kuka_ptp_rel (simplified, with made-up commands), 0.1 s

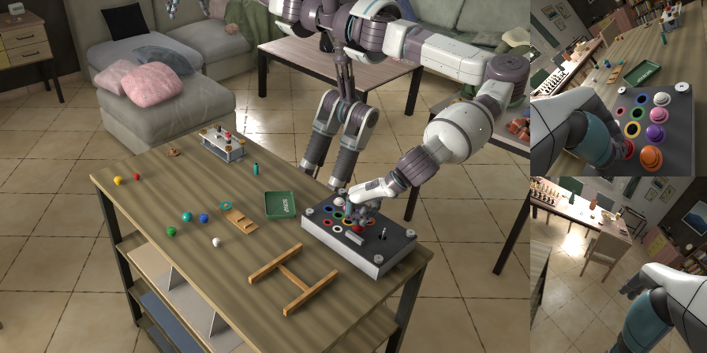R joints 115 98 -62 138 -97 99 -119, 419 -459 1313, -1 0 -100, 90 -44 -1, 119, tips 21 -14 152, 30 130 154, 6 130 155. L joints 112 92 -109 95 121 -51 -59, 551 609 985, 0 0 -100, -69 72 0, 0, tips 22 -49 153, 25 -69 154, 8 -54 91. Torso joints 517. Base. Camera 1389 1165 1862, -52 -61 -60, -76 65 0

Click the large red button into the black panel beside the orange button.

L: PTP_REL {A1 -0.01, A2 -0.01, A3 -0.02, A4 -0.04, A5 0.05, A6 0.01, A7 -0.05}
L: GRIP(0.5)
L: SET_thumb({thumb_x -0.4, thumb_y 1.7, thumb_z 0.5})
L: SET_index({index_x -0.1, index_y -1.6, index_z 1.2})
L: SET_middle({middle_x 0.0, middle_y -0.8, middle_z -1.9})
